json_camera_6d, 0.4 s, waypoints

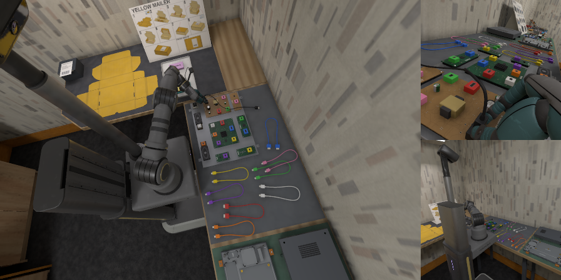R -32 -218 1045, 68 24 70, 26 80 -53, 2, tips 16 29 104, 13 49 106, 6 38 53. Base. Camera 903, -12 -39 -91
{"arm": {"position": [-0.032, -0.218, 1.045], "rotation": [0.686, -0.544, -0.484, 0.263, 0.805, -0.532], "gripper": 0.002, "thumb": [0.016, 0.029, 0.104], "index": [0.013, 0.049, 0.106], "middle": [0.006, 0.038, 0.053]}, "base": [0.000, 0.000, 0.000]}

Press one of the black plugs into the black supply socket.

{"arm": {"position": [-0.029, -0.217, 1.051], "rotation": [0.689, -0.545, -0.478, 0.268, 0.804, -0.531], "gripper": 0.000, "thumb": [0.017, 0.059, 0.089], "index": [0.020, 0.016, 0.086], "middle": [0.006, 0.038, 0.053]}, "base": [0.000, 0.000, 0.000]}
